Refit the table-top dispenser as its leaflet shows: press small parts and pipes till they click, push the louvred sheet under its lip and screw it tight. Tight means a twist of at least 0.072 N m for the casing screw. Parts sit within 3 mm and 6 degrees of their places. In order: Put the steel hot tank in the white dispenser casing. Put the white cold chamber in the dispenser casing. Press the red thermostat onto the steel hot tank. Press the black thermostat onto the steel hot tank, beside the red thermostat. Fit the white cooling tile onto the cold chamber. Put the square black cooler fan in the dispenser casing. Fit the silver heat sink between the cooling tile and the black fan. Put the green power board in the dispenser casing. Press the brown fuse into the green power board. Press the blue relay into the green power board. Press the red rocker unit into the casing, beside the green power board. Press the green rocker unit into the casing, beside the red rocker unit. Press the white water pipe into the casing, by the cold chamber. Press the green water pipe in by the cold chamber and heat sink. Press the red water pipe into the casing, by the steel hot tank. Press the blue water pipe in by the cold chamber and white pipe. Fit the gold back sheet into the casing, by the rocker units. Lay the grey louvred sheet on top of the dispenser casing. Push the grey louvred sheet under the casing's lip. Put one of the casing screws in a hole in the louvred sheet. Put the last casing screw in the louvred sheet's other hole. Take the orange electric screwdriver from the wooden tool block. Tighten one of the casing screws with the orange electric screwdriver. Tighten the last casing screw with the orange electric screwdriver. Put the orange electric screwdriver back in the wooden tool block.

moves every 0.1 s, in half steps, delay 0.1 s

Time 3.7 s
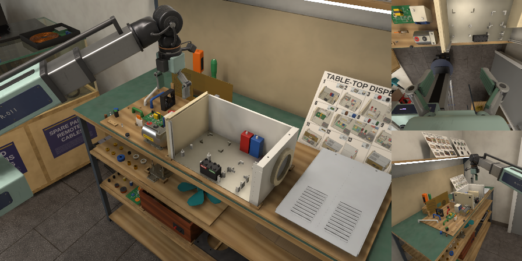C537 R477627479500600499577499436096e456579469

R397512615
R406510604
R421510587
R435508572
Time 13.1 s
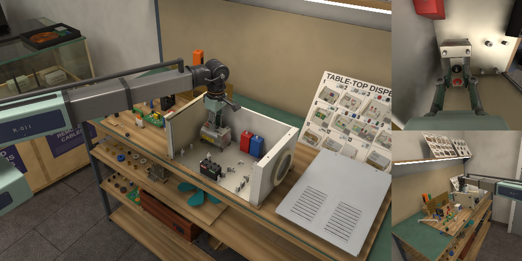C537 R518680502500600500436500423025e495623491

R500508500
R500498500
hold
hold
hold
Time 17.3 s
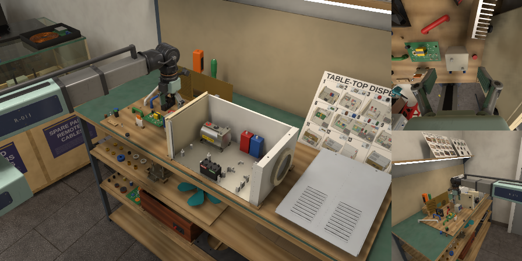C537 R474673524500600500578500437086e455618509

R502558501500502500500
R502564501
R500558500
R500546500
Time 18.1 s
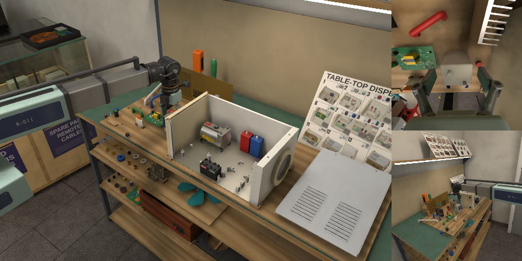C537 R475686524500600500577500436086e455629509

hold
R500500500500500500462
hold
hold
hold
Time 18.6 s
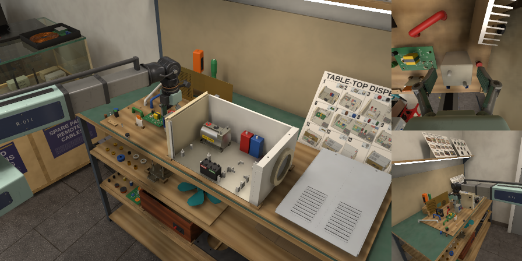C537 R475686524500600500577500436078e455629509

hold
hold
R500492500
R500474500
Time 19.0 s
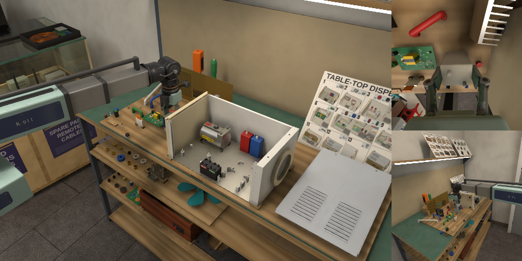C537 R475686524500600500577500436059e455629509

R500446500
R500420500
R500394500
R500374500
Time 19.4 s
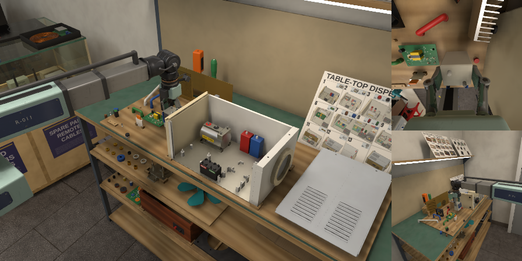C537 R475675524500600500577500436059e455619509

R502358497
R506346494
R518344483
R532348470
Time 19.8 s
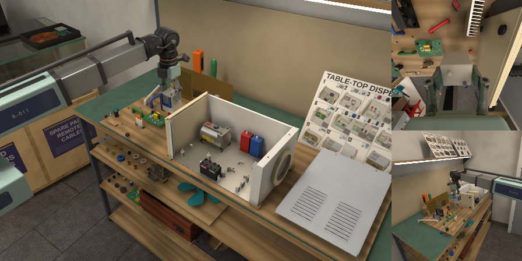C537 R476652523500600500577500436059e456599508

R555366449
R577392428
R599428408
R610464396
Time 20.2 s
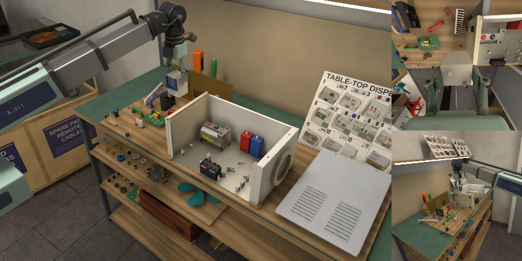C537 R486632513500600500577500436059e466582500

R618494392
R618516392
R617528389
R616536391
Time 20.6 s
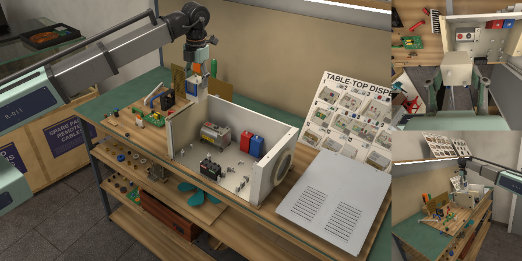C537 R505633496500600500577501436059e483582485

R616544391
R612550393
R609564398
R602580403
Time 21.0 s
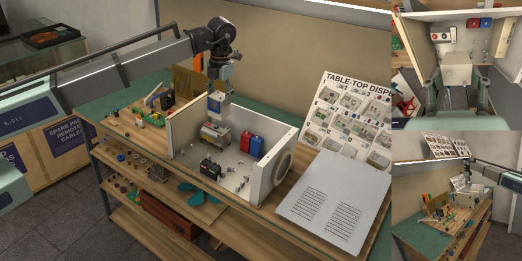C537 R524641479500600500577501436059e501589471

R593598414
R578616426
R562624442
R543626456
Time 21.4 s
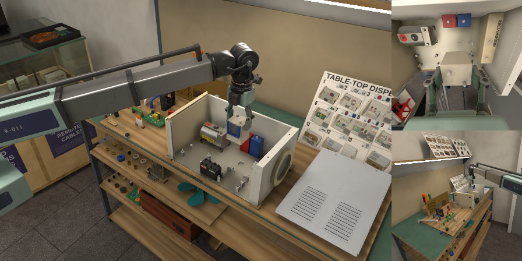C537 R537658466500600500577500436059e513604459

R528616473
R517602484
R507580493
R502558497
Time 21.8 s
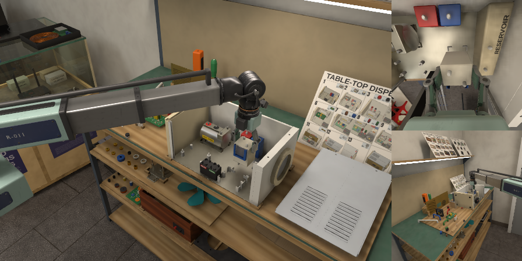C537 R541674462500600500577500436059e517617457

R501538498
hold
hold
hold
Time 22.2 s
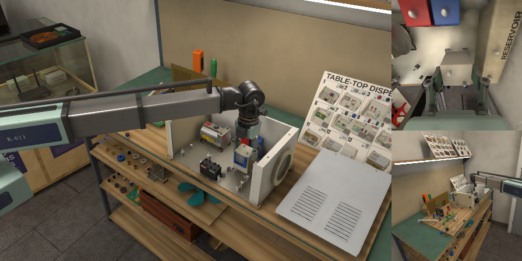C537 R542681462500600500577500436059e517624456

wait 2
R497502501
R497506501
R497510501
R500512500
R500512500
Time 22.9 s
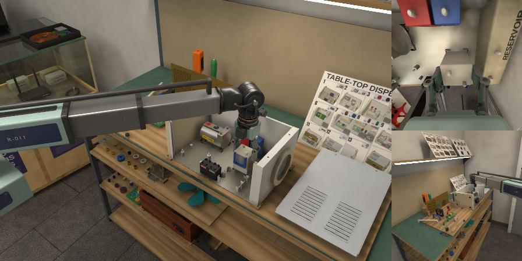C537 R541682462500600500577500436059e517625456

R500512500
R500512500
R500512500
R500510500
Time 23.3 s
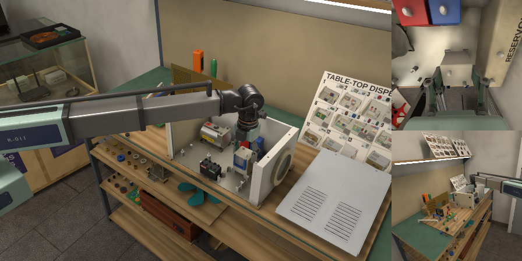C537 R541684462500600500577500436059e517627456

R500508500
R500508500
R500506500
R500508500
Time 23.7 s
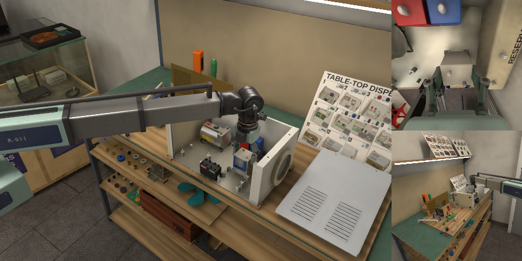C537 R541685462500600500577500436059e517628456

R500500500
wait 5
R500500500500500500510
R500500500500500500507
hold
hold
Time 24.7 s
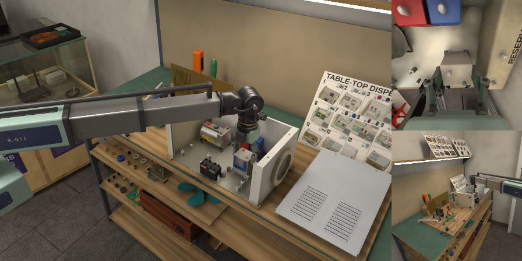C537 R541685462500600500577500436065e517628456

hold
hold
R500482500
R500462500
R496436502
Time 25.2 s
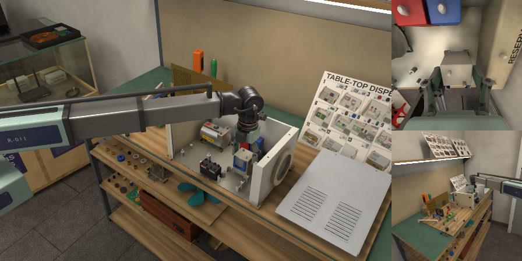C537 R541685462500600500577500436066e517628456

R489422510500502500500
R469418528501508498500
R446416547505514496500
R421418569507522493500
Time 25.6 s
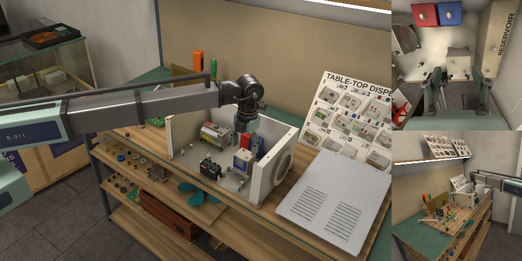C537 R539672464501600501576500435066e513615459

R404416580510528492500
R395418591509534489500
R391418593510538487462
R390422595511542486500
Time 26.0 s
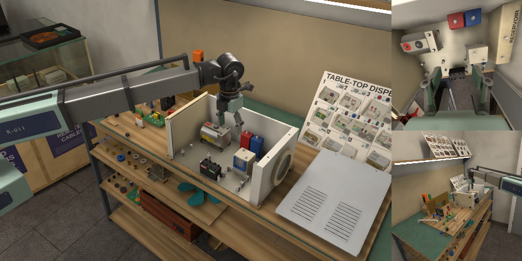C537 R524659477506600505564499423066e494603468

R389422596512542484500
R389424596510544483500
R388424595510544483500
R388426595509542482500
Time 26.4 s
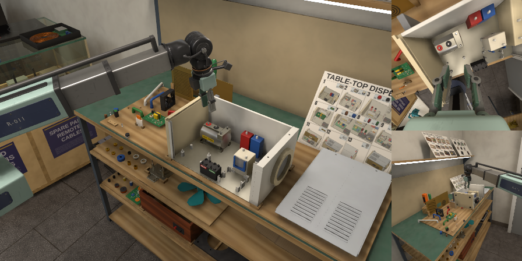C537 R506646493517598507544499410028e471593480

R390438595508540484500
R401488585505538484500
R419544570504536486500
R448604543503530488500
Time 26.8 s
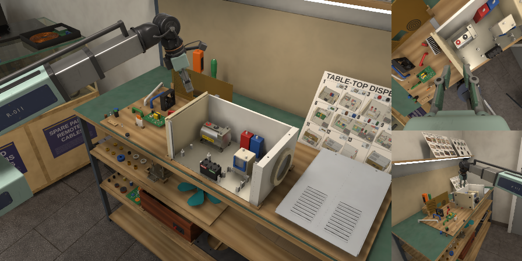C537 R490637506527596506525499403028e455589489

R473638521504522490500
R490658505501514494500
R496662502
R499654502
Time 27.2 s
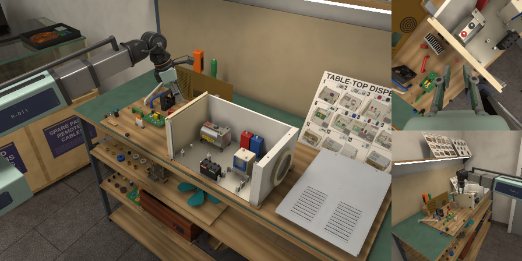C537 R484656511533594503511500401028e445606495

R500640500
R499618497
R499596497
R498572499
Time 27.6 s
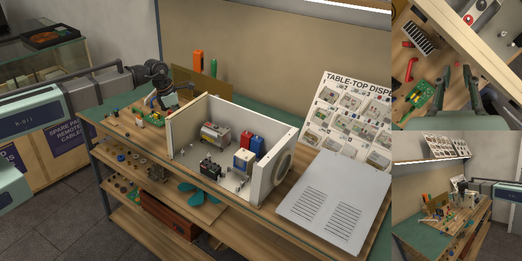C537 R484682511534594503510499400028e444629495

R498550499
R500528500
R500514500
hold
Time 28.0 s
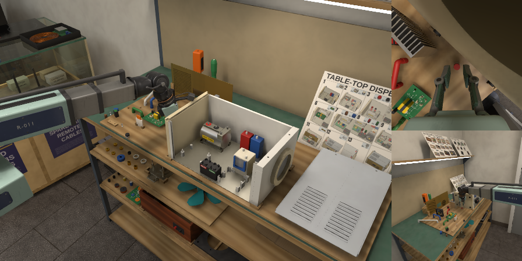C537 R484690511534594503510499400028e444635495

hold
hold
R500516500
R500534500
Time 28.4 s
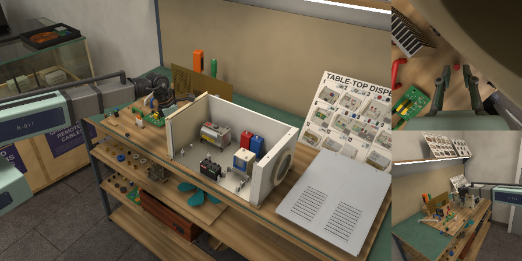C537 R484691511534594503510500400028e444635495

R500544500
R500542500
R500526500
hold
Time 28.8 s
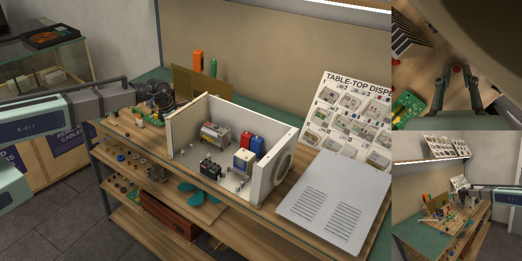C537 R484697511534594503510500400028e444640495

hold
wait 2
R498500499500500500480
hold
hold
